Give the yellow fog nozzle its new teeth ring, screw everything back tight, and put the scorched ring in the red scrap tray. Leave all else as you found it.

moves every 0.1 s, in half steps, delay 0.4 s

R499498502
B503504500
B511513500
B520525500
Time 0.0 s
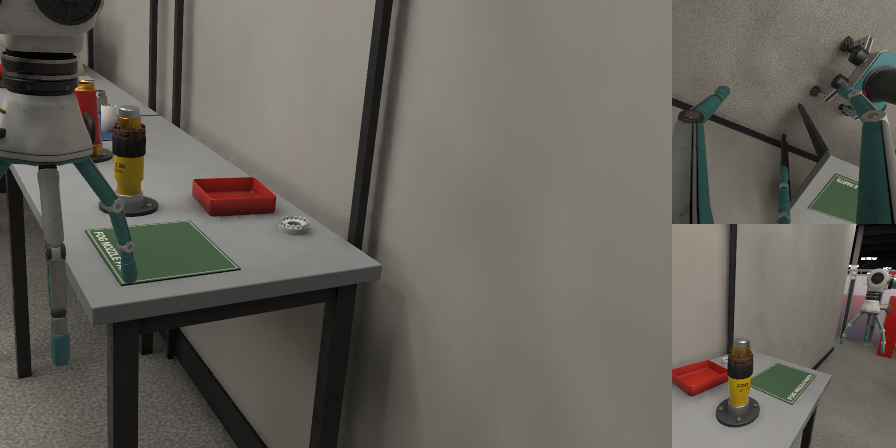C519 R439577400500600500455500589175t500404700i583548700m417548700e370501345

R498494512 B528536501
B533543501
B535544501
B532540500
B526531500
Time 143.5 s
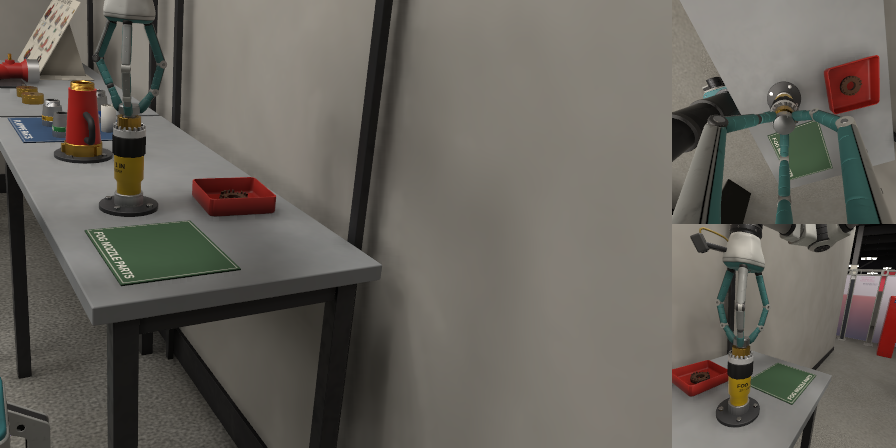C519 R415559550500600500586500449027t500481699i517510699m482511699e455476472

R498502499500638500500
R496504499500638500500
R496502499500638500500
R496502499500636500500
R496502499500636500500
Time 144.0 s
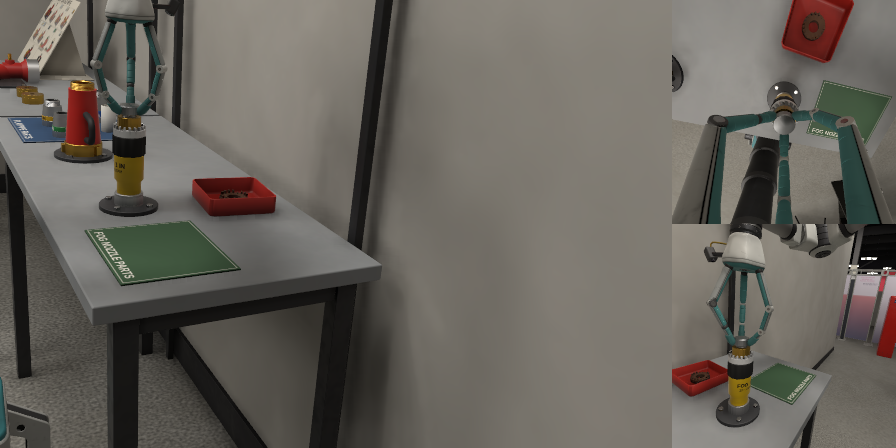C519 R416559550500600500505500400027t500481699i517510699m482511699e454481470

R496504499500638500500
R496504499500638500500
R496502499500638500500e488532490
R494502500500636500500
R494502500500636500500
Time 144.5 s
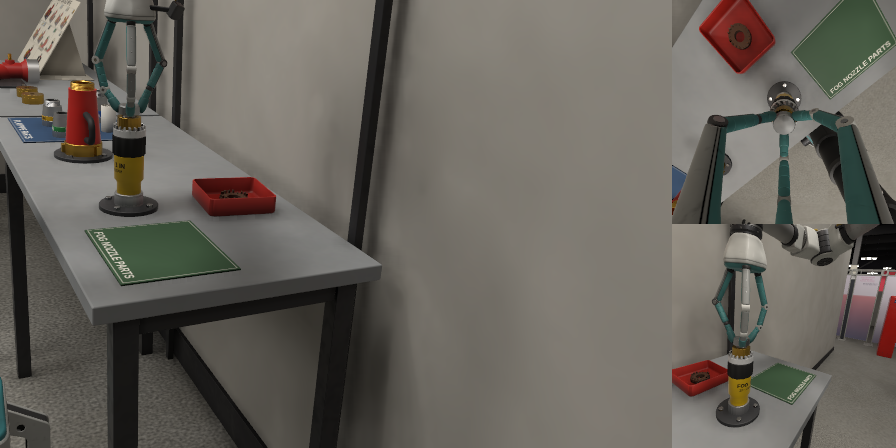C519 R416559550500600500426500433027t500481699i517510699m482511699e453487469

R494504500500636500500
R494504500500638500500
R494504500500630500500t500508498i486495496m514492495
R496504502500592500500t500503500i495498499m505497499
Rt500499500i501500500m500501500
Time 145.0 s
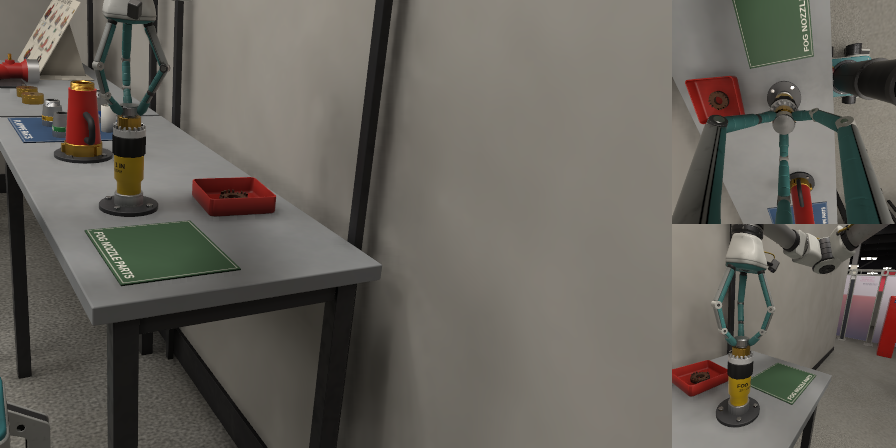C519 R416559550500600500403500524027t500480699i517510699m482511699e450494468

R499500502500514500500i501501500m499501500
R499498502500494500500t500499499i502502500m499501500
R499494502500452500500t500498500i502502500m498501500
R497492503500408500500t500494500i505504500m496502500
R497492503498374499500t500493500i506503500m495502500
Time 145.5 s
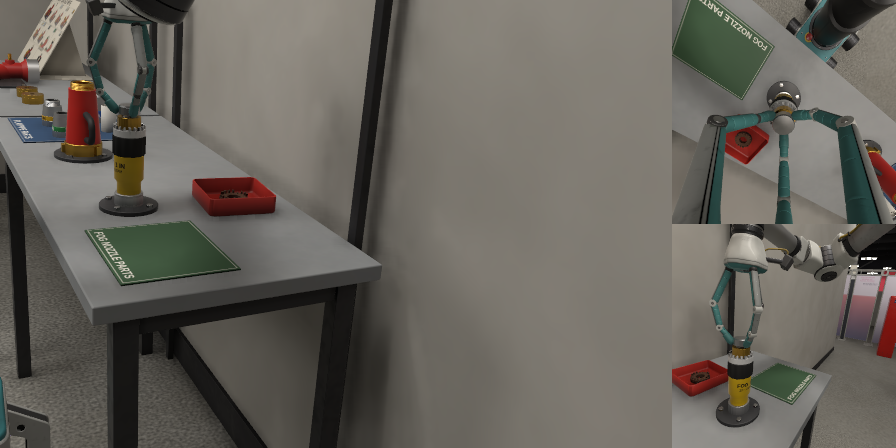C519 R415560550500600500441500581031t500478699i518510699m480512699e446501468

R499496502498362499500t500495500
R499498502500358500500i502501500m498501500
R497498500500358500500
R497498500500356500500
R497498500500356500500e517456501
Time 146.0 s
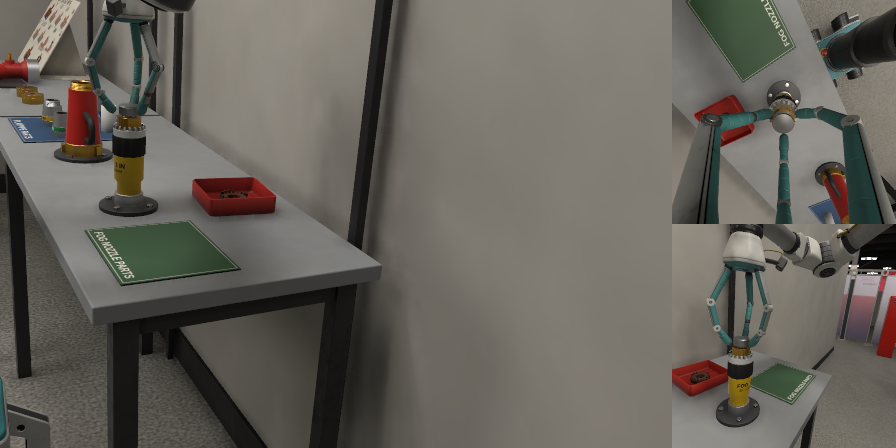C519 R415559550500600500408500540043t500472699i524514699m475514699e448497468

R497498500500356500500
R497498500500358500500
R497498500500358500500
R497498500500356500500
R496498502500356500500
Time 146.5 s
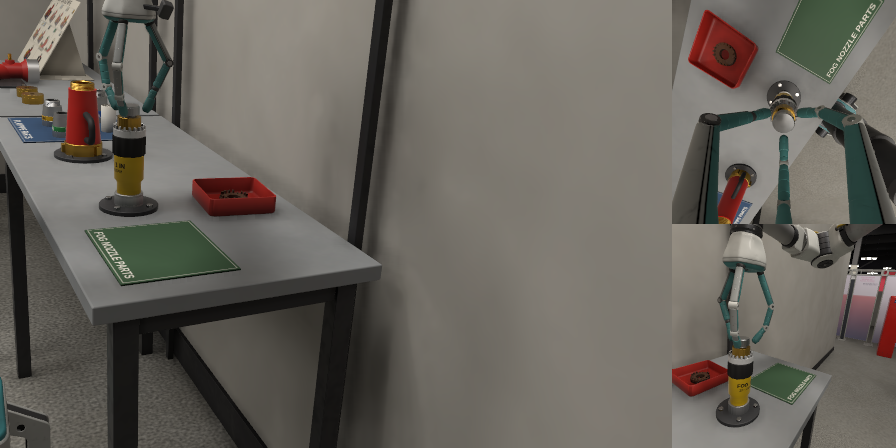C519 R415559550500600500419500442046t500471699i525515699m474514699e452489469

R496498502500356500500
R499498502500356500500
R497498500500356500500
R497498500500358500500
R497498500500358500500
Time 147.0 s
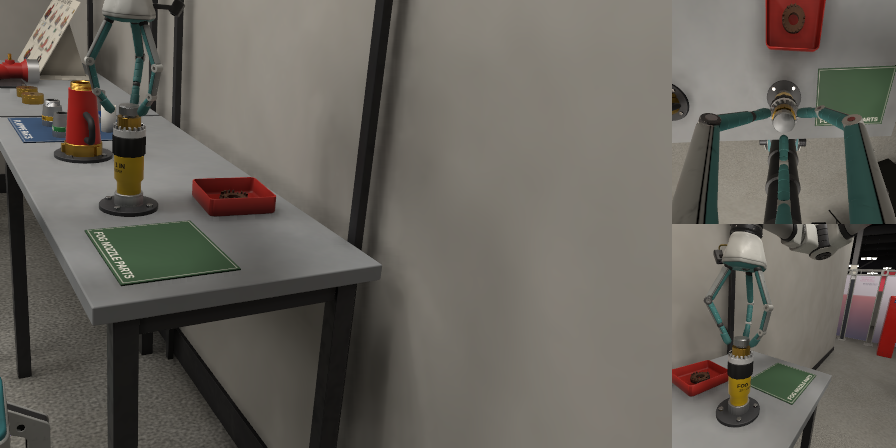C519 R415559550500600500509500400046t500471699i525515699m474514699e454482470

R497498500500356500500
R497498500500356500500
R497498500500356500500
R499498502500356500500e505470504
R497498503500356500500
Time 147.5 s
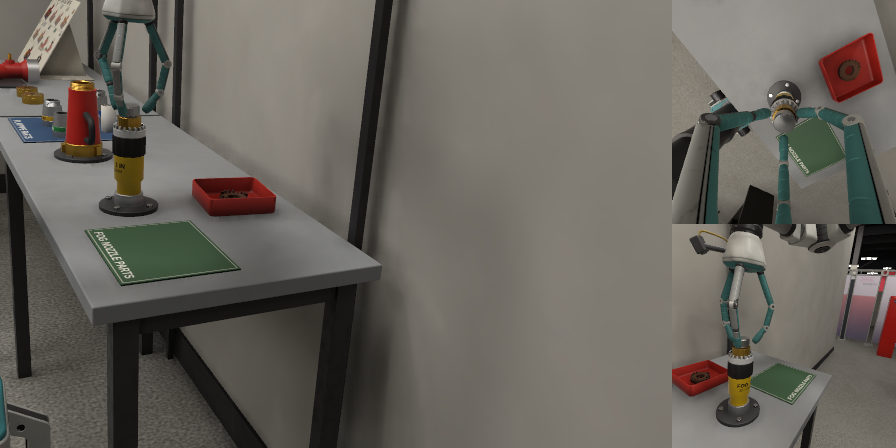C519 R415559550500600500590500457046t500471699i525515699m474514699e456476472

R499498502500358500500t500502500i498499500m502499500
R497498500500358500500t500504500i496498500m504498500
R497498500500358500500m504498500
R496498502500356500500t500504500i496498500m504498500
R496498502498364499500t500504500i496498500m504498500
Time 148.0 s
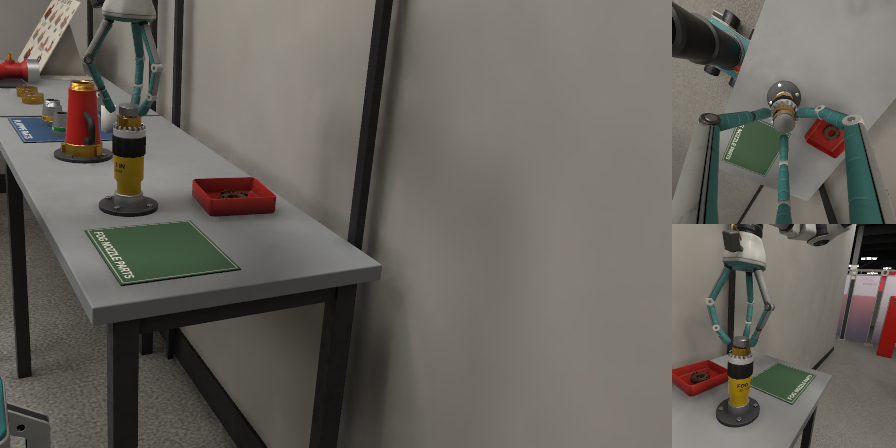C519 R415559550500600500576500565045t500471699i525514699m475514699e457469473

R497498500500402500500i496498500m504498500
R497498500500446500500t500503500i496498500m504498500
Rt500499500i496497500m500501500
Rt500501500i497497499m505498499
Rt500507498i491493496m512495496
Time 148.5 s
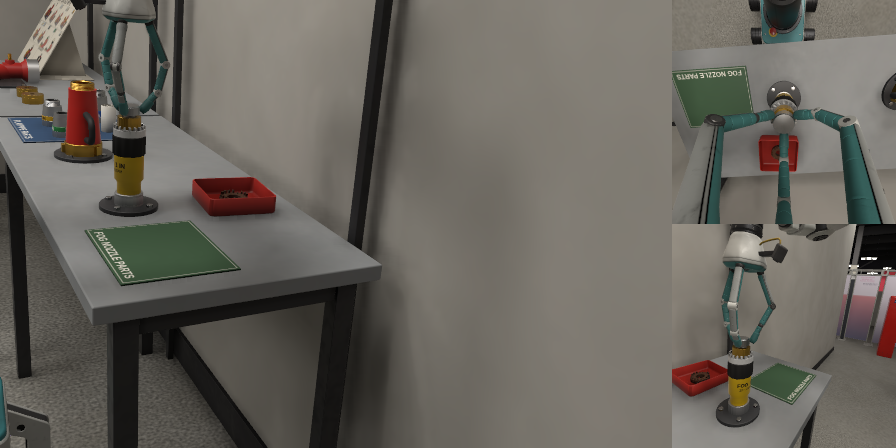C519 R415559550500600500489500599032t500477699i519511699m480511700e457465474

Rt500510497i489492495m514493495
R497498500500524500500t500508498i490493496m512494496
R497498500500566500500i489493496m513494496
R496498502500604500500i488493496
R496498502500626500500m512493496e498512496
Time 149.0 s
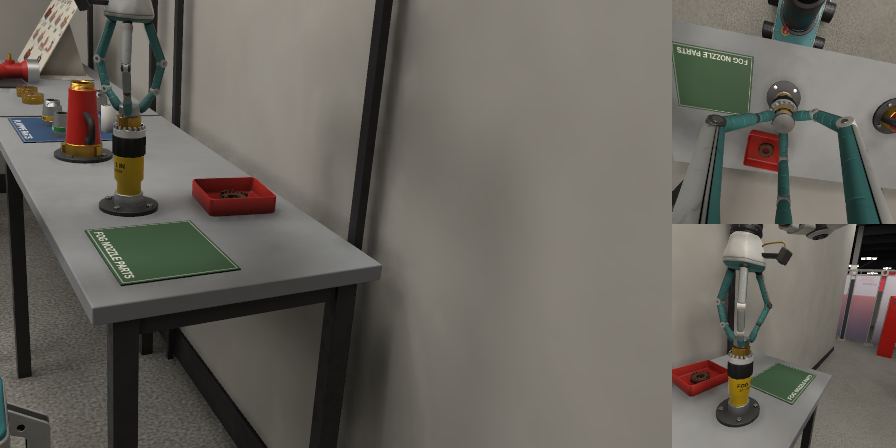C519 R416559550500600500481500598029t500479699i517511699m481510699e457465474

R496498502500632500500
R497498500500634500500t500509498i486493496m514492496
R497498500500634500500t500508498i488494496m512494496
R497498500500636500500
R496498502500636500500t500507498
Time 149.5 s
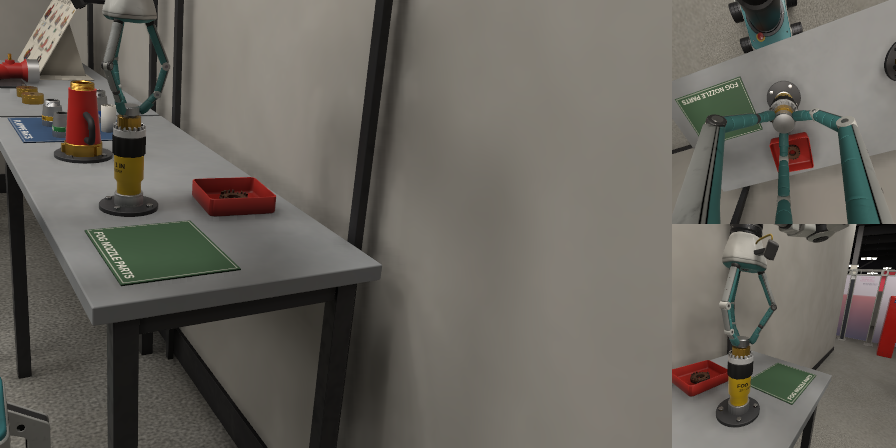C519 R416559550500600500537500593029t500479699i517510699m482510699e457467474

R496498502500636500500i487494496m512493496
R496498502500634500500
R497498500500634500500
R497498500500634500500
R497498500500636500500i486493496
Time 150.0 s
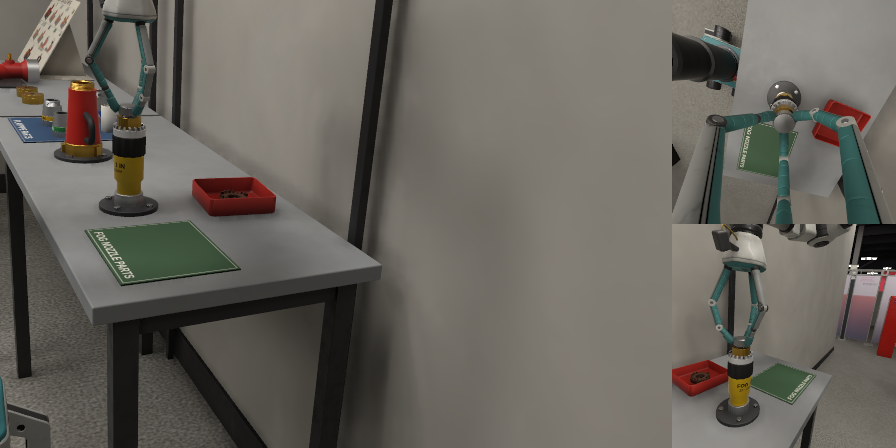C519 R415559550500600500599500511029t500479699i517511699m482511699e456472472

R497498500500636500500i487494496
R497498500500636500500
R497498500498634499500
R497498500498634499500
R497498500500634500500e494522492
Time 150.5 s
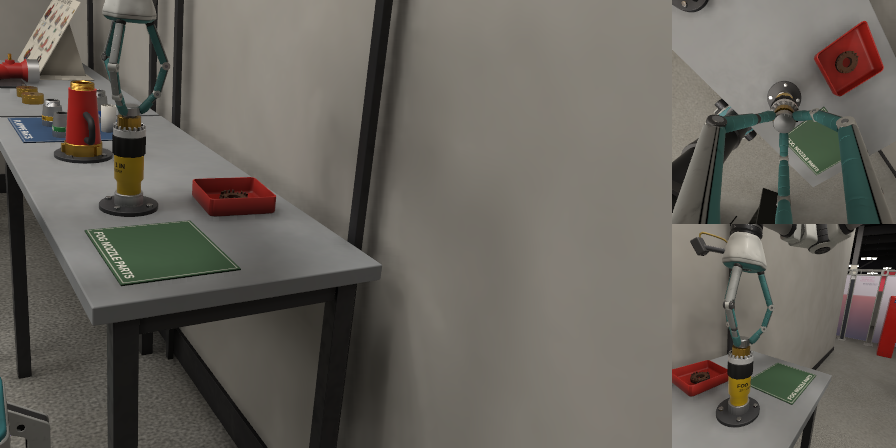C519 R416559550500600500572501431028t500479699i517511699m482510699e455477471

R497498500500636500500
R497498500500636500500
R497498500500636500500
R497498500500634500500
R497498500500634500500
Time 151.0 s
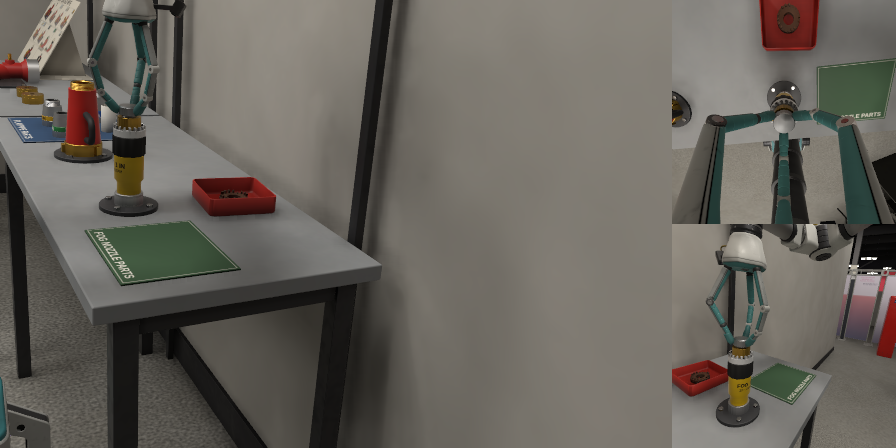C519 R416559550500600500483500401029t500479699i517511699m482510699e454482470

R497498500500636500500
R497498500500636500500
R496498502500636500500
R497498500500634500500
R497498500500634500500
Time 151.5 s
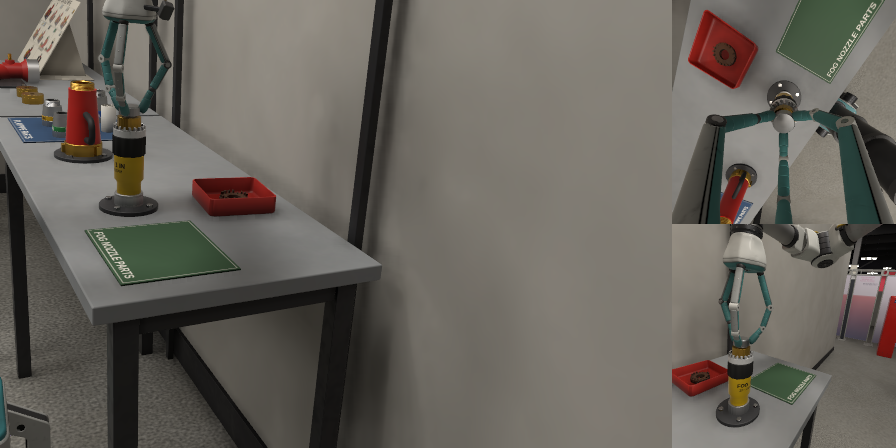C519 R416559550500600500405500469029t500479699i517511699m482510699e451490468

R497500500500634500500e484532494
R497498500500612500500t500504499i493498498m506497498
Rt500499500i500500501m501500500
Ri501500500m499500500
R496498502498504499500t500498500i502501500m499501500
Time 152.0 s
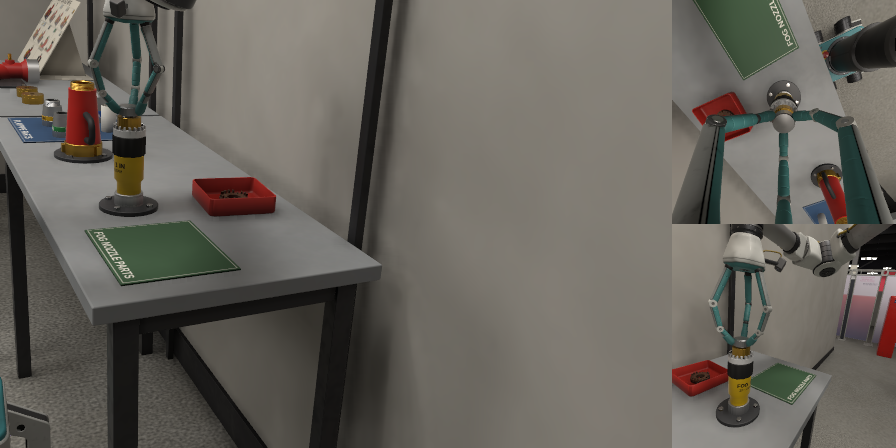C519 R416559550500600501415499553028t500479699i517511699m482510699e449497468

R496500502498472499500t500498500m498501500
R497500503498428499500t500497500i502502500m498501500
R499498502500388500500t500495500i506503500m495503500
R497498500500366500500
R497498500500360500500t500497501m497502500
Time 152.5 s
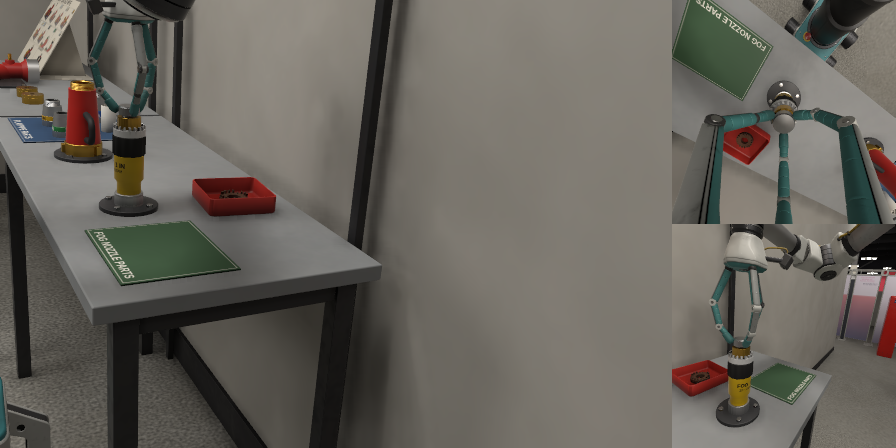C519 R415559550500600500439500579034t500476699i519512699m479511700e447500468

R497498500500358500500
R497498500500356500500
R499498502500356500500
R497498500500356500500
R497498500500358500500
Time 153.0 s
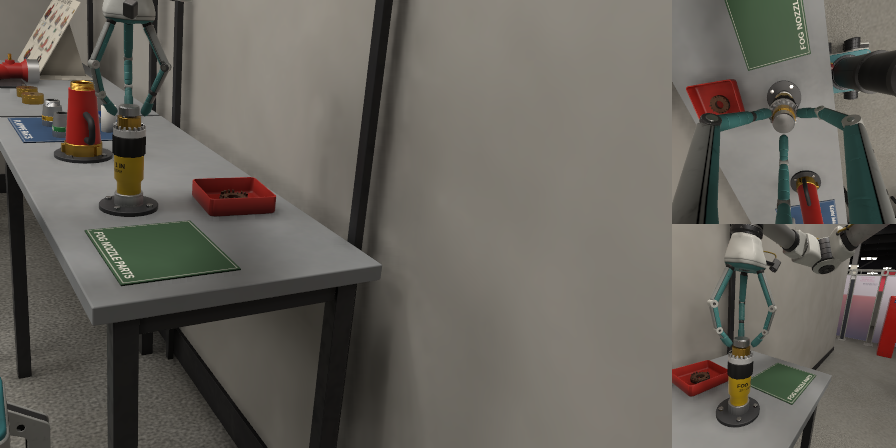C519 R415559550500600500400500501045t500471700i525515699m475514700e450492469

R497498500500358500500
R497498500498356499500
R499498502500356500500
R496498502500356500500
R497498500500356500500e510464501
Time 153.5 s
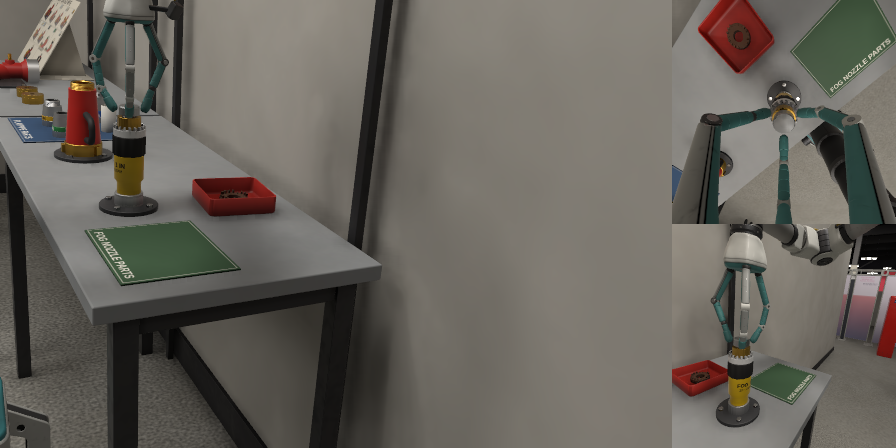C519 R415559550500600500448500415045t500471700i525515699m475514700e453485469

R497498500501356498500
R497498500500356500500
R496498502500358500500
R497498503500358500500
R497498500500358500500
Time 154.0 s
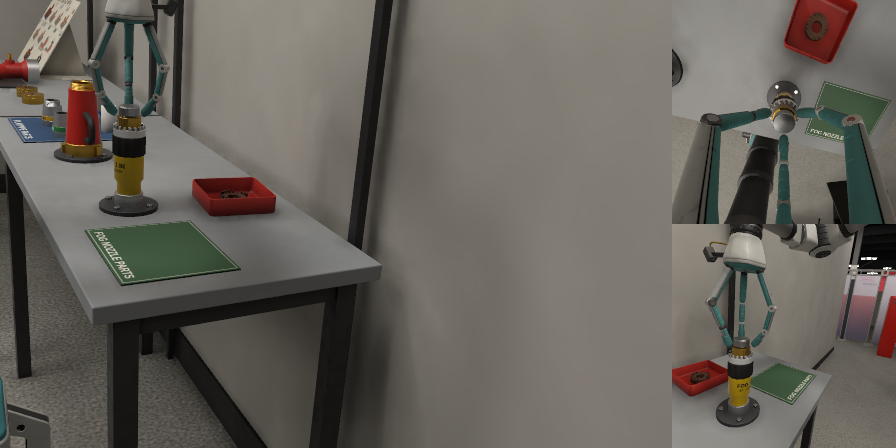C519 R416559550500600500539500408045t500471700i525515699m475514700e455480471

R497498500500356500500
R497498500500356500500
R497498500498356499500
R499498502498356499500
R499498502500356500500t500506500i496497500m505498500
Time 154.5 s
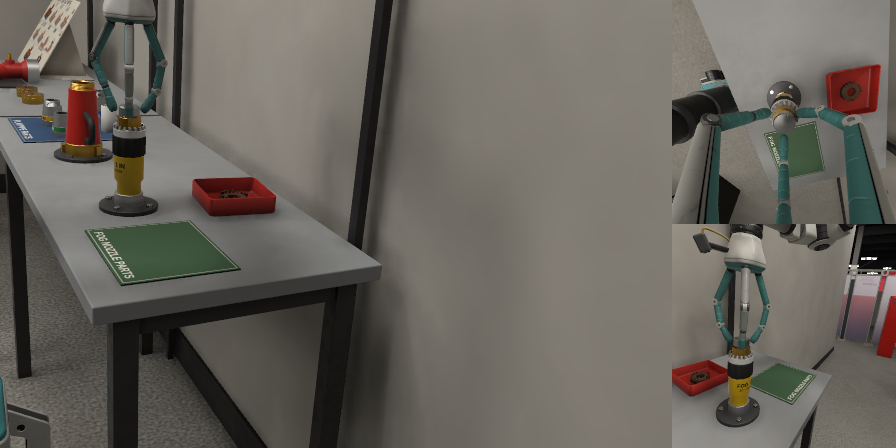C519 R415559550500600500599500486045t500471700i525515699m475514700e456474472

R497498500500356500500
R497498500500358500500t500506500i496497500m505498500
R497498500500358500500t500506500i496498500m504497500e502476504
R496498502498382499500t500506500i496498500m504497500
R497498503500424500500t500506500i496498500m500499500
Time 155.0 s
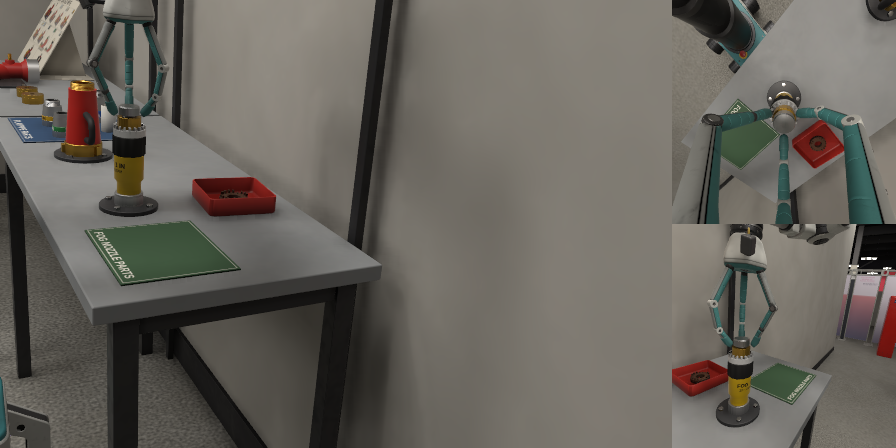C519 R416559550500600500562500579040t500474700i523513699m477513700e457469473

Rt500504499i497498499m505499499
Rt500509497i491494497m512496496
Rt500514494i486490494m519492493
Rt500511496i489492496m515493495
R496498502500508500500
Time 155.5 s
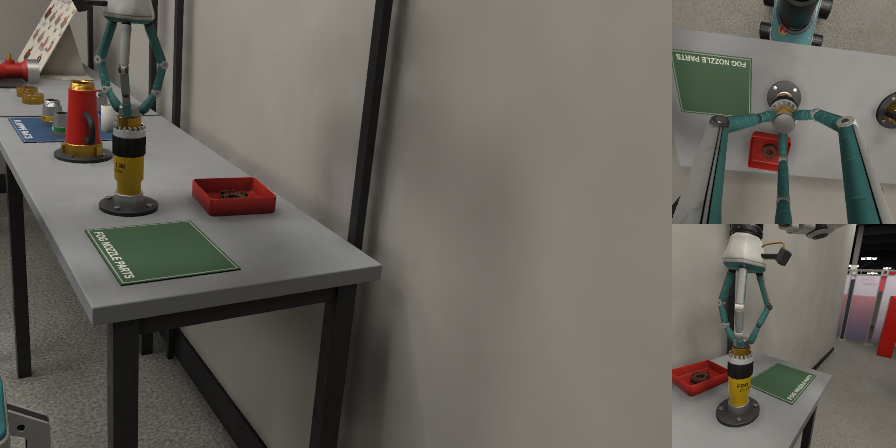C519 R416559550500600500482500598031t500480701i518512700m479510700e457465475

R496496502500544500500m513494496
R496496502500586500500t500511497i489492496m514493496
R496498502500616500500t500512496i486491495m515492495
R496498502500630500500t500514496i484491494m517490494
R496498502500634500500t500515496i483491494
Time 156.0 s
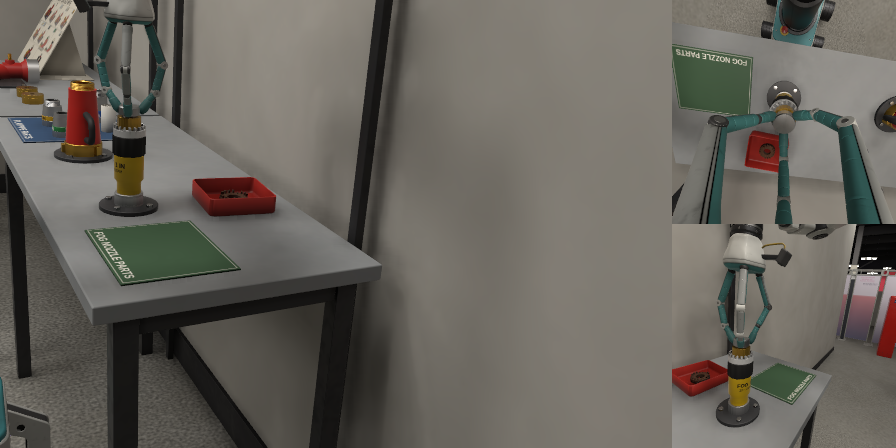C519 R416559550500600500484500599028t500480699i518511699m481510699e457465474

R496496502500636500500
R496498502500636500500i483491494
R497498503500634500500t500512496i485492495m514491495e499516489
R497498503500634500500t500514495i484491494m516491494
R497498503500634500500i483490494m517490494
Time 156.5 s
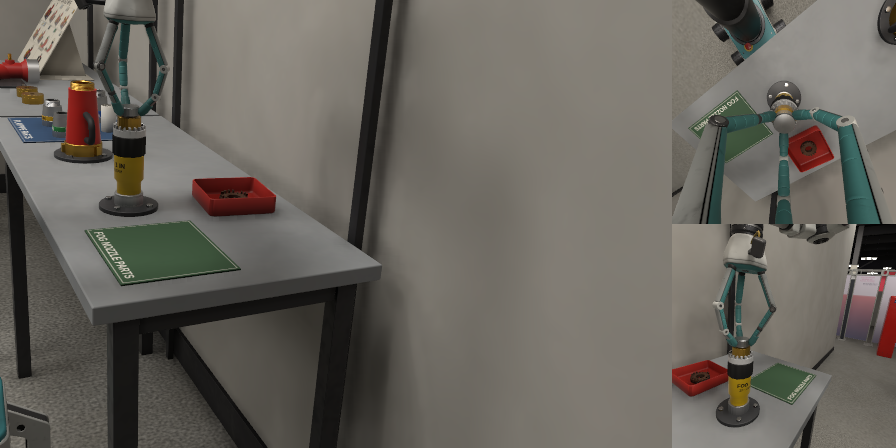C519 R416559550500600500563500578028t500481699i518510699m482510699e457468473

R499498502500636500500t500513497i485491495m516491495
R499498502500636500500t500514496i483490494m518490494
R499498502500636500500
R499498502500634500500t500510497i488494496m512493496
R497498500500634500500i487493496
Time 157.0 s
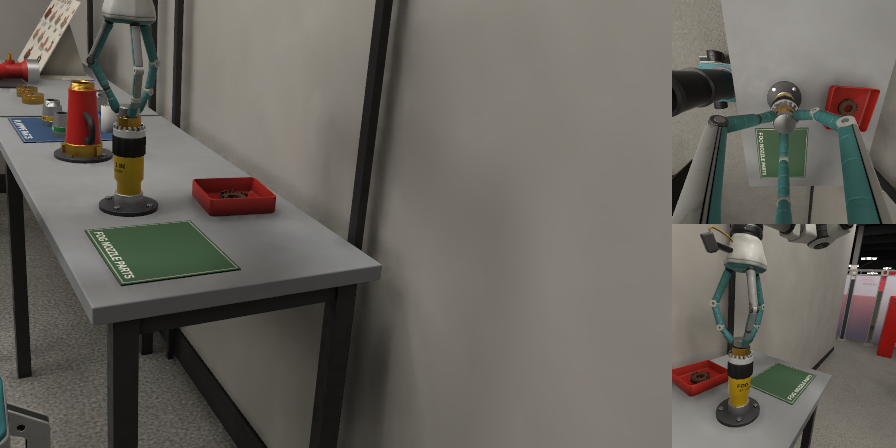C519 R415559550500600500600500491028t500481699i518510699m481510699e456472472

R497498500498634499500i488494496
R497498500498636499500
R497498500500636500500
R497498500500636500500m511493496e495524488
R498498499500634500500
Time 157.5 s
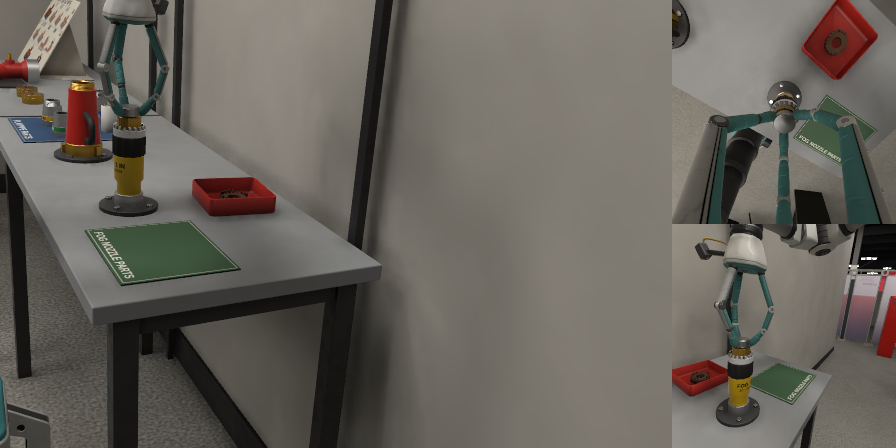C519 R415559550500600501549501413028t500481699i518510699m482510699e455478471

R497498500500634500500
R497498500500634500500
R497498500500634500500t500512496i485493495m513492495
R496498499500634500500t500510497i487494496m511493496
R496498499500634500500
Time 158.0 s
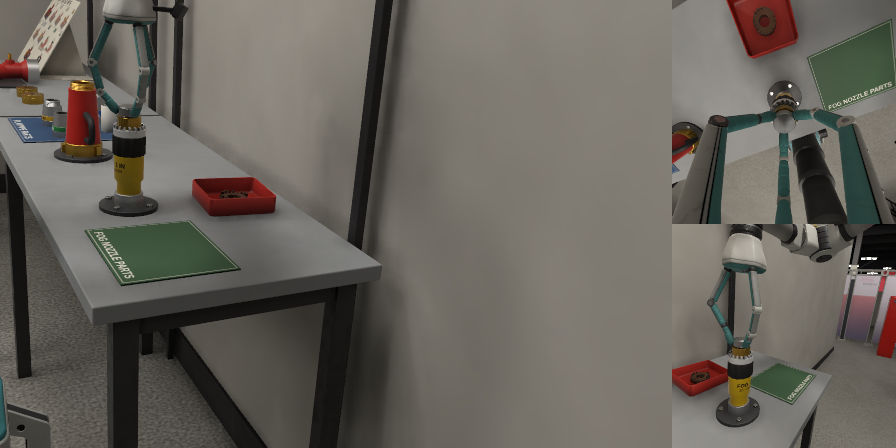C519 R416559550500600500446500416028t500480699i519510699m481510699e453485470

R496498499500636500500t500512497i486493495m513492496
R496498499500636500500t500513496i484492495m516491495
R496498499500636500500t500515496i483491494m517490494
R494498500500634500500e485532496
R496498502500626500500t500511497i487493496m513493496
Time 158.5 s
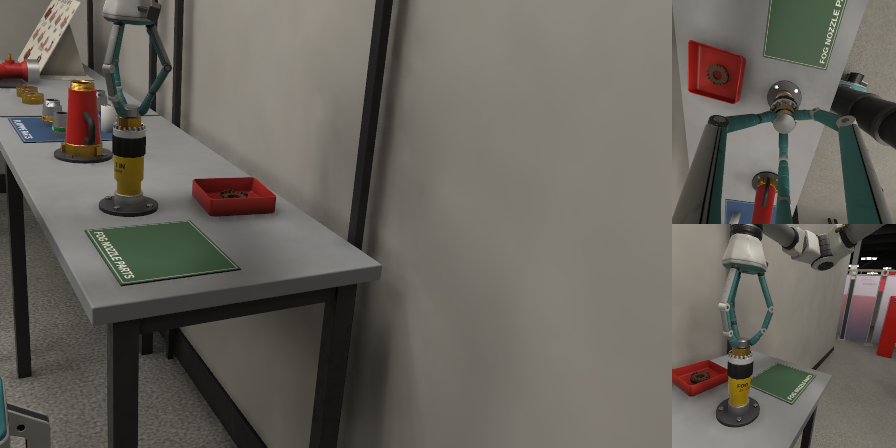C519 R416560550500600501401500488028t500480699i518510699m481510699e451491469

R496498502500588500500t500503499i496497499m505498499
Rt500499500i501500500m499500500
R496498502500514500500t500499500i501501500m499500500
R496498502500492500500t500498500i501501500m498501500
R497498500500450500500t500498500i502502500m498501500
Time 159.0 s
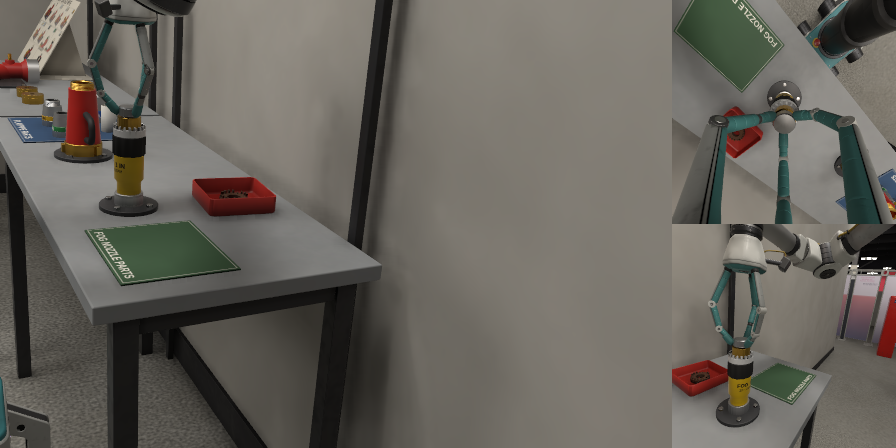C519 R416560550500600500433500574028t500481699i518511699m481510699e448498468

R497498500498406499500t500494500i505503500m496503500
R497498500498376499500t500493500m496503500
R499498502500362500500t500495500m497503500
R499498502500358500500i502501500
R497498500500356500500
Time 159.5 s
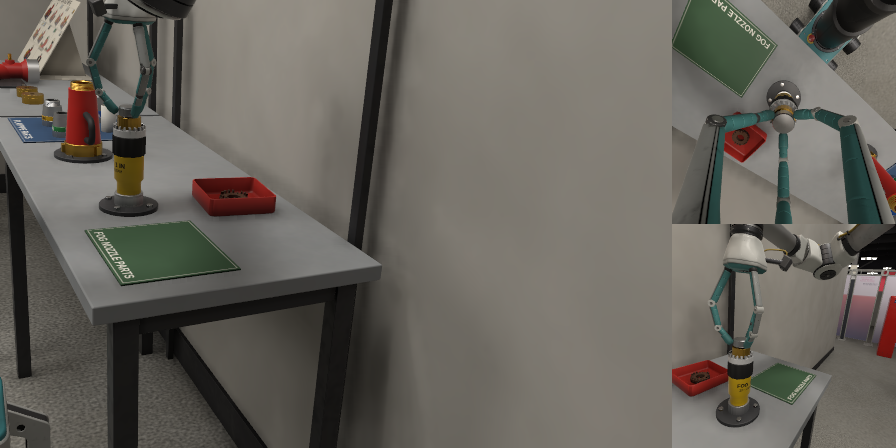C519 R415560550500600500425500566037t500476700i522513699m478512700e448498468

R497498500500356500500
R496498502500358500500
R496498502500358500500
R497498500500356500500
R497498500500356500500e512460502
